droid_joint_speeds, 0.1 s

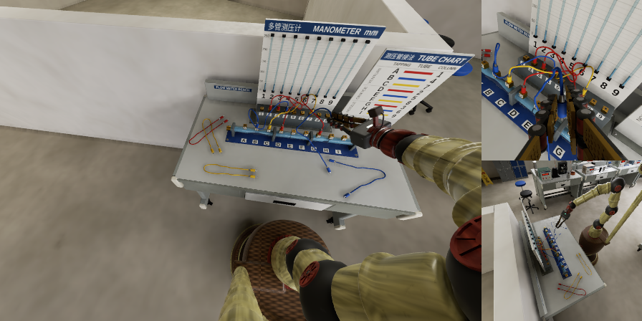R joints 39 -16 19 125 81 52 43, 522 -124 289, 81 34 -48, 51 -82 28, 12. Torso joints 80. Base. Camera 39 197 755, 50 5 -87, 10 -100 0

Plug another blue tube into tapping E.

[-0.55, 0.18, 0.67, -0.02, 1.79, 0.16, -0.95, 1.00, 0.000, 0.000, 0.000, 0.00]
